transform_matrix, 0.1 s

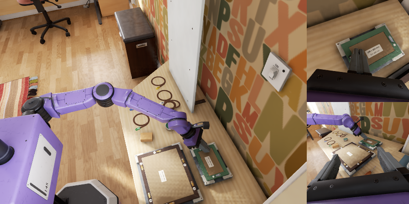R 501 -268 200, 51 84 -20, 86 -50 6, 94. L 769 55 44, 57 -31 -76, -46 -89 1, 1. Camera 541 -393 931, 2 66 -75, 99 -13 -8
right matrix: 0.051 0.861 0.505 0.501 0.204 -0.504 0.839 -0.268 0.978 0.060 -0.202 0.200; gripper: 0.094
left matrix: 0.675 -0.465 0.573 0.769 -0.349 -0.885 -0.307 0.055 0.649 0.007 -0.760 0.044; gripper: 0.001

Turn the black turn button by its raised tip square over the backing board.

right matrix: 0.051 0.861 0.505 0.502 0.205 -0.504 0.839 -0.268 0.977 0.060 -0.202 0.200
left matrix: 0.732 -0.253 0.633 0.773 -0.186 -0.967 -0.172 0.054 0.656 0.008 -0.755 0.045; gripper: 0.000
